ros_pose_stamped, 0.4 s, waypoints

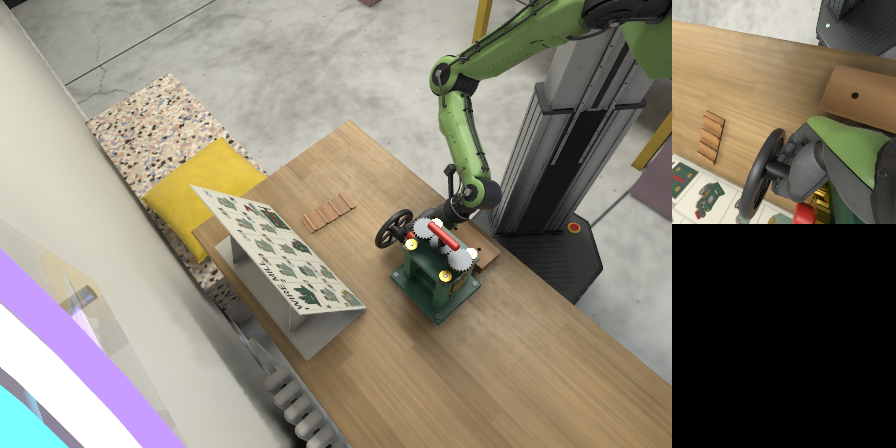R 279 -532 83, 25 -93 -25, -25 19 -95, 22, tips 15 28 124, 21 64 126, 4 65 125, -12 57 122. Base. Camera 811 -581 1071, -50 -10 -86, -1 99 -11
pose: {position: {x: 0.2787, y: -0.5322, z: 0.0830}, orientation: {x: -0.181, y: 0.771, z: -0.610, w: 0.020}}
gripper: {position: 0.0217}
thumb: {thumb_x: 0.0148, thumb_y: 0.0279, thumb_z: 0.1242}
index: {index_x: 0.0208, index_y: 0.0643, index_z: 0.1258}
middle: {middle_x: 0.0040, middle_y: 0.0648, middle_z: 0.1255}
ring: {ring_x: -0.0121, ring_y: 0.0574, ring_z: 0.1217}
base: {forward: 0.0000, left: 0.0000, turn_left: 0.000}

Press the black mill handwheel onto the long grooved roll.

pose: {position: {x: 0.2827, y: -0.5296, z: 0.0830}, orientation: {x: -0.183, y: 0.772, z: -0.609, w: 0.018}}
gripper: {position: 0.0070}
thumb: {thumb_x: 0.0164, thumb_y: 0.0468, thumb_z: 0.1184}
index: {index_x: 0.0199, index_y: 0.0505, index_z: 0.1215}
middle: {middle_x: 0.0048, middle_y: 0.0568, middle_z: 0.1232}
ring: {ring_x: -0.0121, ring_y: 0.0573, ring_z: 0.1218}
